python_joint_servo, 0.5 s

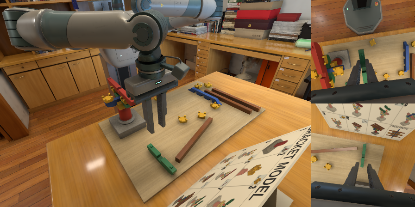R joints 105 30 -104 72 -76 88 -141, 725 -234 916, -1 0 -100, 2 -100 0, 30. L joints 101 6 -82 106 103 -96 -80, 460 -79 958, 0 1 -100, 2 100 1, 17. Torso joints 577. Base. Camera 1012 -413 1223, -70 45 -56, 58 81 -7
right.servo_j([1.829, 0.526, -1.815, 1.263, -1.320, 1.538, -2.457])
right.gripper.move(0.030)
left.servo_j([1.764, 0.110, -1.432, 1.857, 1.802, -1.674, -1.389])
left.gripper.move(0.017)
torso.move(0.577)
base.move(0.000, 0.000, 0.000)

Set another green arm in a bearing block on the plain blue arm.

right.servo_j([1.685, 0.470, -1.841, 1.145, -1.394, 1.414, -2.529])
left.servo_j([1.803, -0.119, -1.434, 1.580, 1.797, -1.671, -1.442])
left.gripper.move(0.009)
